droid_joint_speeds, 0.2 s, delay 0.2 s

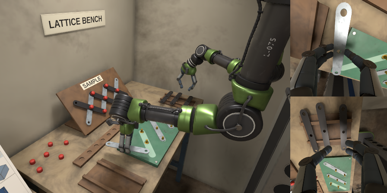R joints 34 -17 111 25 -62 139, 372 -370 119, -1 0 -100, -100 -2 1, 34, tips 0 -26 145, 12 25 146, -12 25 146. L joints 5 -5 89 38 -78 95, 439 189 50, -1 3 -100, 28 -96 -3, 23, tips 0 21 145, 12 -19 147, -12 -19 147. Torso joints 816. Base. Camera 119 702 613, 39 -79 -47, -88 -46 5

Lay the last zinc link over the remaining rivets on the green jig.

[0.00, 0.00, 0.00, 0.00, 0.00, 0.00, 0.73, 0.000, 0.000, 0.000, 0.000, 0.000, 0.000, 0.000, 0.000, 0.000, -0.41, 0.10, -0.10, -0.12, -0.45, -0.61, 0.93, 0.000, 0.000, 0.000, 0.000, 0.000, 0.000, 0.000, 0.000, 0.000, 0.000, 0.000, 0.000, 0.00]
